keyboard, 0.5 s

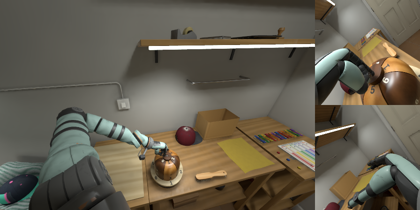R 420 460 -69, -25 2 97, 97 -6 25, 81, tips 13 -10 103, 18 89 104, 3 90 105. L 33 552 398, 30 95 -1, -93 29 -24, 0, tips 18 -37 67, 15 -39 104, 5 -37 63. Base. Head 46 28. Camera 1536, -1 48 88, 100 1 0

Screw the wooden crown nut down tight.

L> d15 r23 w7 k3 q21 j14 index 0 -2 1
